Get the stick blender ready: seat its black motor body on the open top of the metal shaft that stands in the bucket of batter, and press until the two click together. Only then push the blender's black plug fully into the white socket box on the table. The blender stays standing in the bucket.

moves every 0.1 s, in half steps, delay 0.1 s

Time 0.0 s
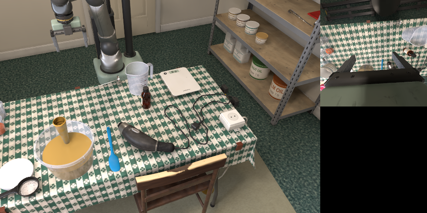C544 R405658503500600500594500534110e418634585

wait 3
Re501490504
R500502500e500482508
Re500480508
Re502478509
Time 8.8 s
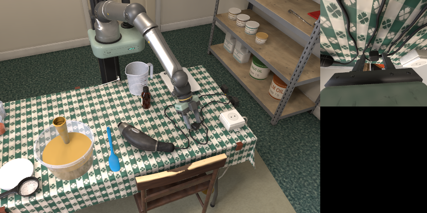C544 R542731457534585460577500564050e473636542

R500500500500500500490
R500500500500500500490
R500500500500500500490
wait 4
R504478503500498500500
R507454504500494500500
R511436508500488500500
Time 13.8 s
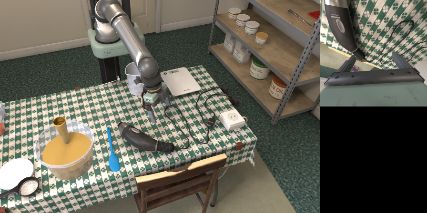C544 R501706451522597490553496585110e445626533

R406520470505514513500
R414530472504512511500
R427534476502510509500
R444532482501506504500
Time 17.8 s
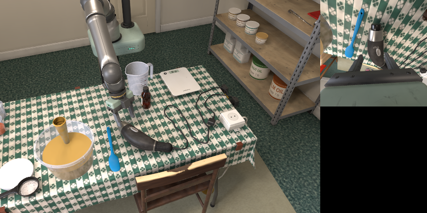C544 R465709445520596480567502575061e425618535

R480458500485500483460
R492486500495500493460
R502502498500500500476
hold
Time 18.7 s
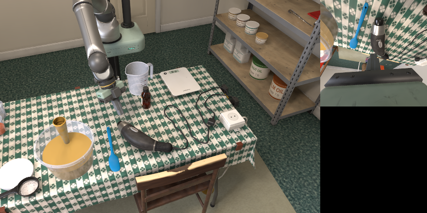C544 R461700444532590469566502575006e415610540

R513526497512502513540
R513526499513502515540
R513526499514502513534
R513528497514502513500
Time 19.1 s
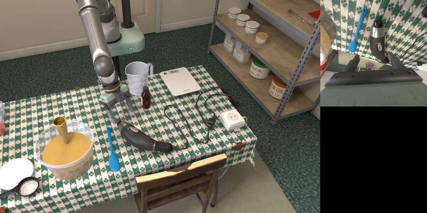C544 R463705444524594477567502574086e422615537

R513528497514502513500
R515528497513502515500
R515526499513502515500
R513526499514502513500
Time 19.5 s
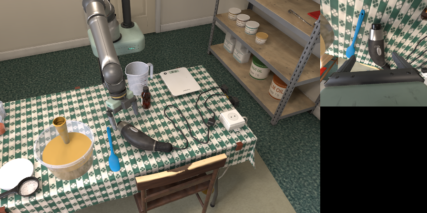C544 R466711443514598486568501573110e431623532

R511530496514502513500
R511538496512502513500
R513546499510500510500
R506554499507500508500
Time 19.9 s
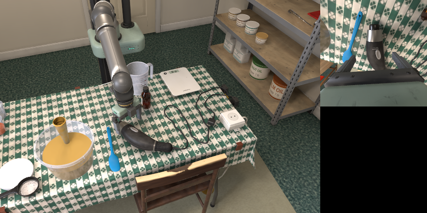C544 R469718443504600496569500572110e439636528

R504560499
R502560498502500500500
R500554500
R500548500
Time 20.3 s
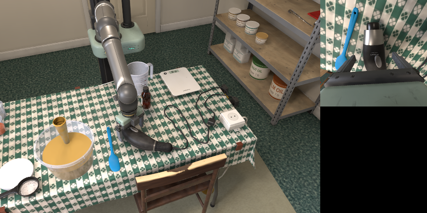C544 R470729443500600500569500572110e442647525

R500530500
hold
hold
R500498500500500500460
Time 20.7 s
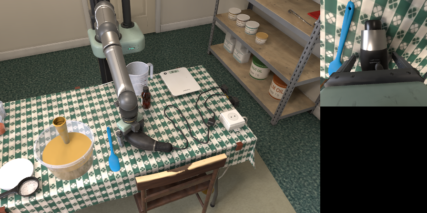C544 R470738442500600500569500572110e442651524

R500500500500500500460
R500500500500500500460
R498500500500500500460
R498500500500500500490
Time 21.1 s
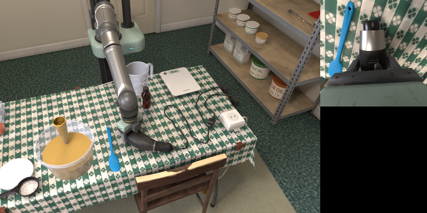C544 R470738443500600500569500573071e442651524

R498500500500500500490
R500500500500500502490
hold
hold
hold
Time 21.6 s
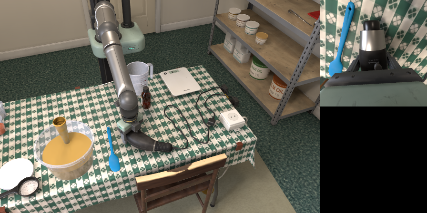C544 R470738443500600500569500573071e443651524

hold
R497478504497500495500
R494452507493500492500
R492424511488500489500
R491408512485500485500
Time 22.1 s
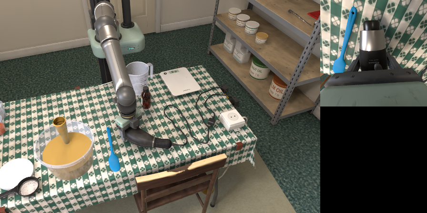C544 R469733443502600498569500573071e440644525

R483402511482500480500
R476404507478498477500
R472416504477498475500
R471424500475498472500
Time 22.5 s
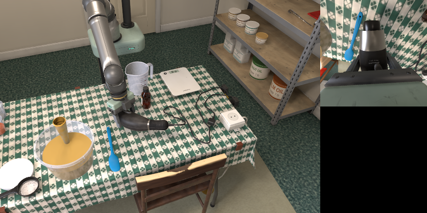C544 R466714446515598484568501573071e429621533

R472430498475500472500
R470430498477500475500
R470428498477498475500
R470428498475498472500
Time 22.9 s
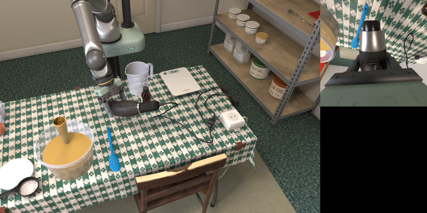C544 R459696445535587465568502574071e414608542

R469428500475498472500
R469428500477498473500
R467428499475498472500
R466428497475500472500
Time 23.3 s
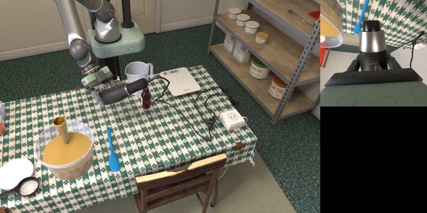C544 R452681445551571451567502574071e395604551

R458428487477500473500
R450432477477498473500
R436438464477498475500
R426442452476500477500
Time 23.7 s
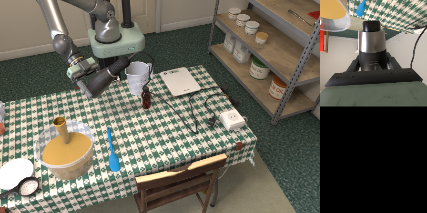C544 R442666442564550441567503574071e375610557

R425448447478500477500
R425450447481498475500
R427448448480498477500
R427448448480500477500
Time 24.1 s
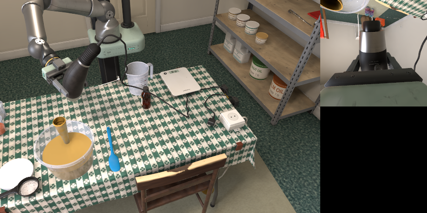C544 R425655430571528435566504575071e361627555

R425448447480500477500
R427454450480500477500
R444484457482500480500
R462520467483500482500
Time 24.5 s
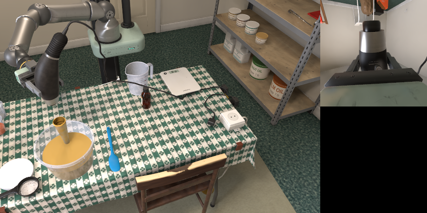C544 R409645419574507433567505574071e358642549

R491552484490500488500
R512564501
R521556508
R515542507
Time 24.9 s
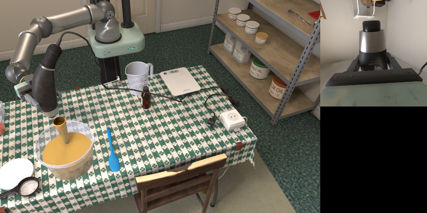C544 R408657416574498433567506574071e358657546

R509520504
hold
hold
hold
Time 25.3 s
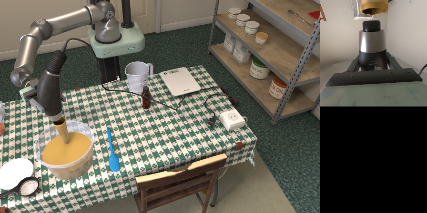C544 R409661417574498433567506574071e357660546

hold
hold
hold
hold
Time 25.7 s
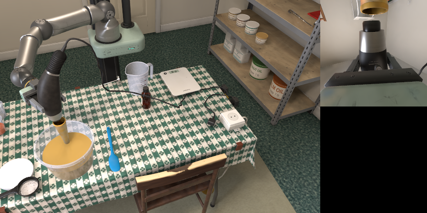C544 R409661417574498433567506574071e357660546

hold
hold
hold
hold
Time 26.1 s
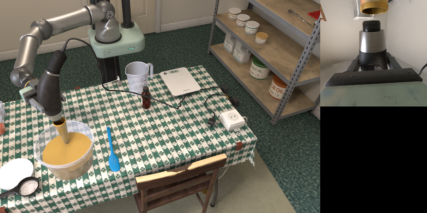C544 R409661417574498433567506574071e357660546

hold
R503506505499500494500
R507516508498500491500
R505520505497500493500
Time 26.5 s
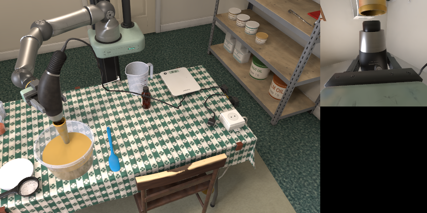C544 R410662417574496433567505574071e357661546

R502520502
R500520500
R500518500
R500518502
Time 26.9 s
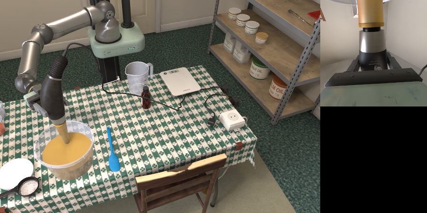C544 R410667417574494433567504574071e356667547

R500520502
R500526500
R500534498
R500536498
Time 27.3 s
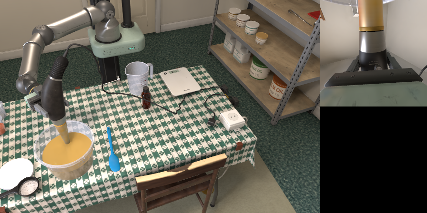C544 R410668418574493433567505574071e356669547

hold
hold
hold
R498522500
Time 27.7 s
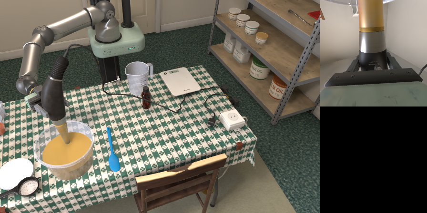C544 R410668418574492433567505574071e356669546

R498512500
R500510500
R500510500504500503510
R498510500504500501504
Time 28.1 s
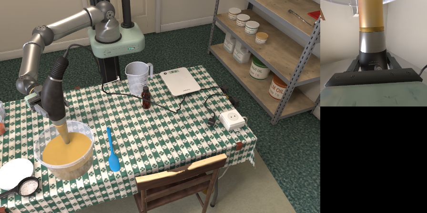C544 R411668418574493433567505574071e356669547

hold
hold
hold
hold
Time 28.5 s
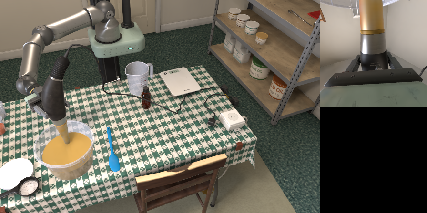C544 R410669418574494433567504574075e356669547

R502502500500500502512
hold
R500500500
hold
hold
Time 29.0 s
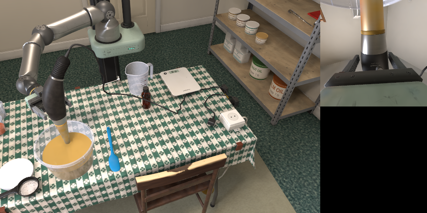C544 R410669418574494433567505574087e356668547

hold
hold
hold
R500500500500500500460
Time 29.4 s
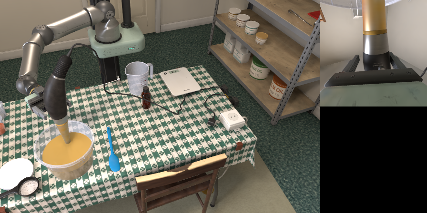C544 R410669418574494433567505574087e356668547

R500500500500500500460
R500500500500500500460
R500500500500500500490
R500500500500500500490
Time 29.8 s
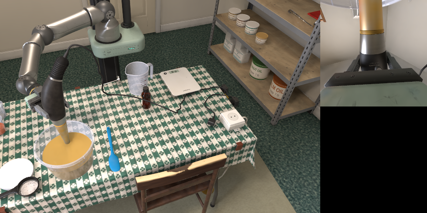C544 R410669418574494433567505574070e356668547

R493492496501500496490
R480480488504502493500
R463474480507506487500
R452478474510508484500
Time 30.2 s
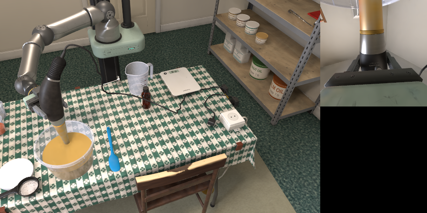C544 R408668416573494432568502573070e356668546

R445486468510508480500
R443488468510508480500
R443490470510510480500
R443490470510510480500
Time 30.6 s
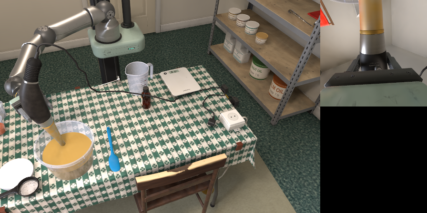C544 R397665410568489428571487569070e360668543

R460492475507506485500
R486494487504500493500
R520498502498492500500
R546500516492484507500
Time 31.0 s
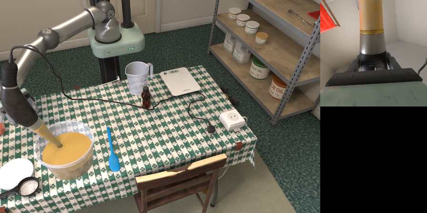C544 R388664405564487424572476565070e366668538

R561502523491482512500
R564502526491482512500
R562502527489480512500
R562504525489480512500
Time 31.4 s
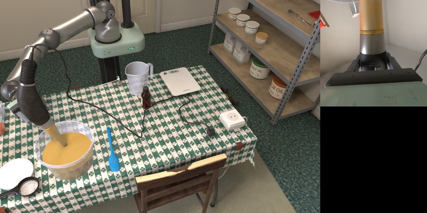C544 R400665409574488434565486575070e367668538

R562502525491482512500
R562502527491482512500
R556502524491482512500
R547502520494484509500
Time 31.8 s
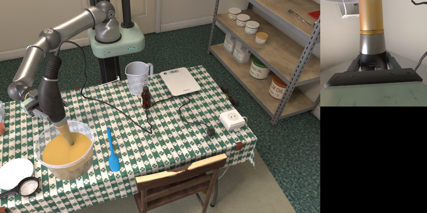C544 R414666415584492446554499584070e368667537

R530500514495490505500
R511498506
hold
hold
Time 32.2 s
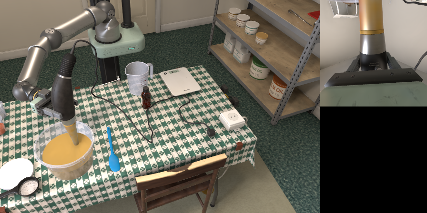C544 R421667418588494453547505588070e370667536

hold
hold
hold
hold
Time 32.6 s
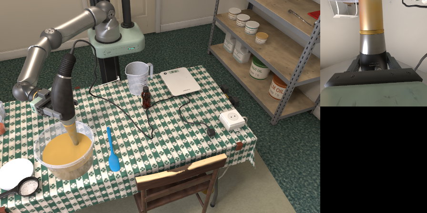C544 R421667418588494453547505588070e370667536

hold
hold
hold
hold
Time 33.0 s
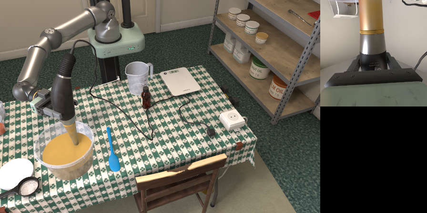C544 R421667418588494453547505588070e370667536

hold
R500502500
R500506500
R502508500502500498500
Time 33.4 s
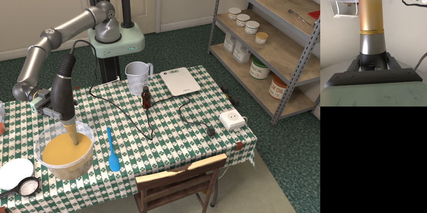C544 R421667418588494453547505588070e370667536

R502508502
R500508502
R498508500
hold
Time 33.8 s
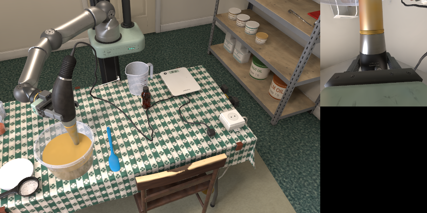C544 R421669418588494453547504588070e370668536

R500512500500500500510
R500510500500500500504
hold
hold
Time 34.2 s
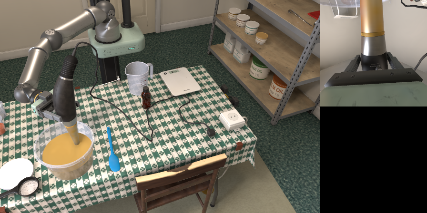C544 R421670418588494453547504588075e370668536

R500502500500500500512
hold
hold
hold
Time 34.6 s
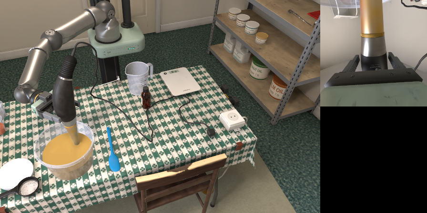C544 R421671418588494453547504588087e370669536

hold
hold
R481500510500500500523
R459502522
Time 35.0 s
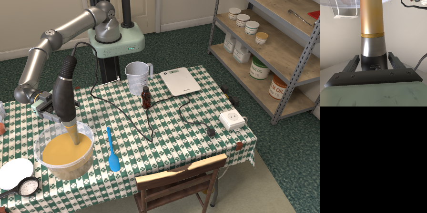C544 R421671418588494453547504588087e370669536

R438504532
R433506539e449506538
R430504553502502502500e433502557
R439502565505506503500
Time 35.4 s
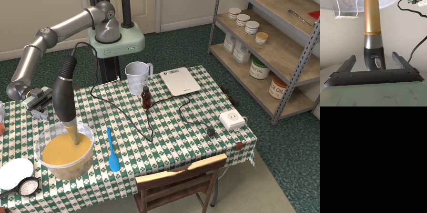C544 R409671424588494453548504588110e361669542

R466496575511512504500
R493498582515518505500
R505496591517520506500
R509496594517520506500
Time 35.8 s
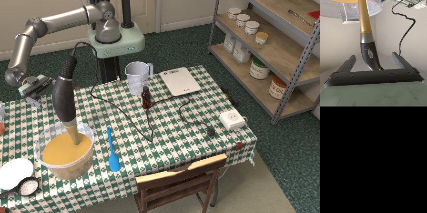C544 R401671440583500444556499583110e343664563

R511494594517520506500
R509496594517518506500
R508496588517518508500
R509496575515516505500
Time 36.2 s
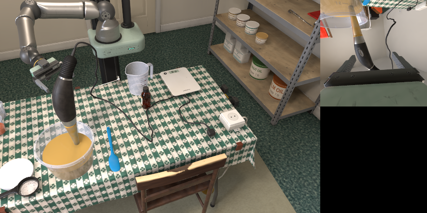C544 R402670458574510433567493574110e333651586

R506498548509508504500
hold
R500502500500500500500
hold
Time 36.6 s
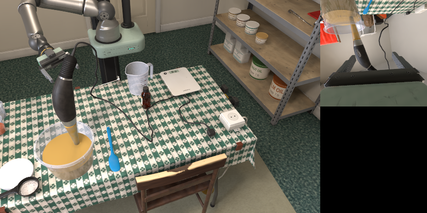C544 R403670472566519428575489566110e332642597

hold
hold
B500505500
B500514500
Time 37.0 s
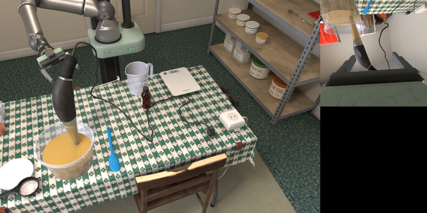C544 R403670472566519428575489566110e332643597

B499526500
B499536500
B499545500
B499553500
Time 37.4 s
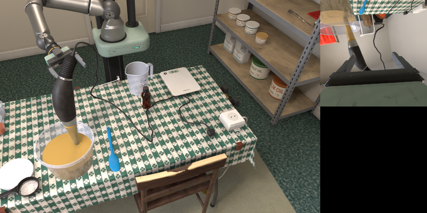C544 R412670475567519428574489566110e341643601

B499559500
B498562500
B498564500
B499565500
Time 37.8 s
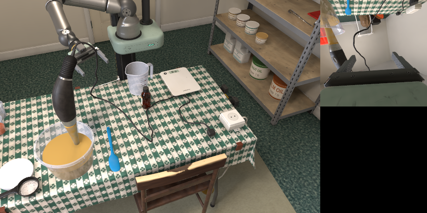C544 R436670485567519428574489566110e365643610

B499564500
B498561499
B499555499
B499548500
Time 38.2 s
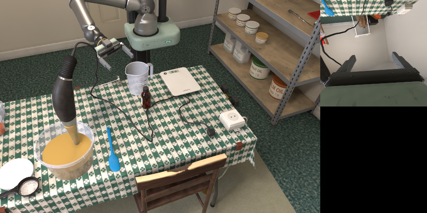C544 R462670495566519428575489566110e392643621

B499540500
B500531500
B499520500
B499509500
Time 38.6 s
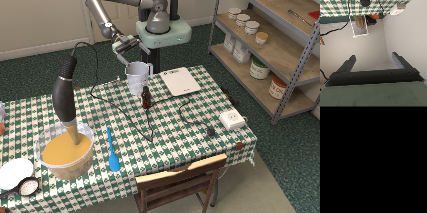C544 R480670501566519428575489566110e409643627

hold
hold
hold
hold
